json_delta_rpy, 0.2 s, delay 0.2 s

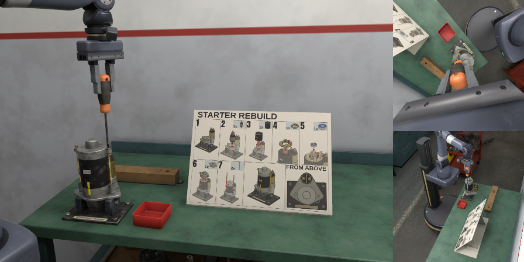R 419 -102 369, -1 0 -100, -96 26 1, 31. Camera -300 -674 495, 88 38 -27, 39 -92 -2

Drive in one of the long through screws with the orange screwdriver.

{"arm": {"position": {"x": -1.2, "y": 0.8, "z": -0.1}, "rotation": {"roll": -0.3, "pitch": -0.1, "yaw": -25.7}, "grip": 0.21}}
